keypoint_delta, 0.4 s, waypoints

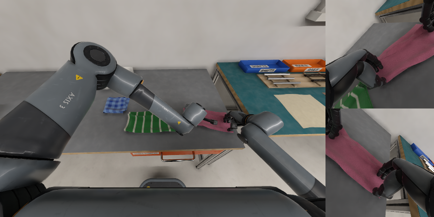R 365 534 300, 0 100 -1, 14 1 99, 37, tips 17 20 124, 26 73 124, 6 74 124, -15 74 121. L 162 533 343, 0 100 1, -21 1 -98, 27, tips 17 -25 123, 26 -69 125, 6 -68 124, -14 -68 121. Base. Head 0 52. Camera 1361, 0 79 62, 100 0 0

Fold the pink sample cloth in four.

R500511500500501496501501505t500500500i500500500m500500500r500500500 L500512500t500500500i500500499m500500500r499500500 B500500500 E500500
